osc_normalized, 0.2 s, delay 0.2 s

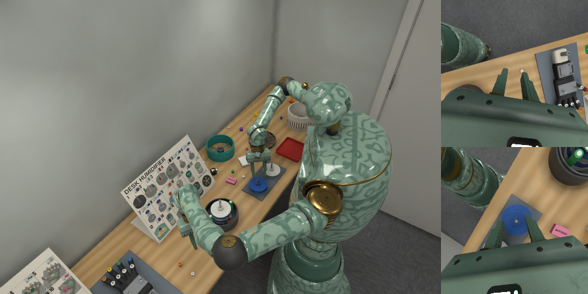R 317 -140 109, -15 36 -92, 90 43 2, 45. L 434 334 214, -22 25 -94, 74 67 1, 28. Base. Camera 132 837 1251, 26 -67 -69, -95 -30 -6

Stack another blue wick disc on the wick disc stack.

[0.002, 0.000, -0.066, 0.000, 0.000, 0.000, 0.19, 0.000, 0.000, 0.000, 0.000, 0.000, 0.000, 0.48, 0.000, 0.000, 0.000]
